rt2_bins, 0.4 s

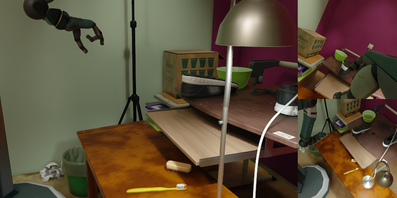R 266 297 852, 14 47 -87, 74 53 41, 34, tips 15 13 124, 15 80 125, 6 44 74. Camera 799 -620 915, -31 92 -25, 95 32 0

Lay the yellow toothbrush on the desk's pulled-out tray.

0 180 114 115 142 153 81 159 128 126 128 128 131 128 128 128 129
